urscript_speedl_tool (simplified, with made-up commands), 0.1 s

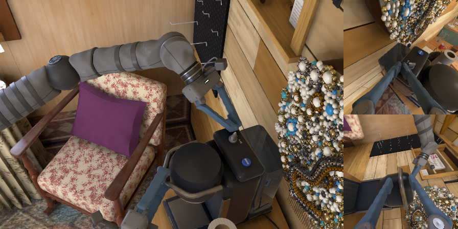R -25 758 446, 42 0 91, 0 -100 0, 49. L 162 715 587, 63 61 -49, -62 2 -78, 0. Camera 1038, 0 75 66, 100 0 0

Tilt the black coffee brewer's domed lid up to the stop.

right: speedl(in_tool([0.001, 0.000, 0.000, 0.00, 0.00, 0.00]), a=5)
right: rq_move(153)
left: speedl(in_tool([0.001, 0.007, 0.001, -0.02, -0.01, 0.03]), a=5)
left: rq_move(255)
